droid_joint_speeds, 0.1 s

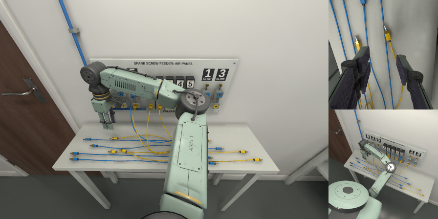R joints 20 102 -78 96 104 -98 -4, 675 259 144, 0 4 -100, 99 -14 -1, 40. Torso joints 597. Base. Head 0 38. Camera 242 0 560, 79 0 -61, 0 -100 0

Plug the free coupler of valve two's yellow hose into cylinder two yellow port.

[-0.15, -0.22, -0.29, -0.10, -0.28, 0.18, -0.59, 0.66, 0.000, 0.000, 0.000, 0.00, 0.00, 0.00]
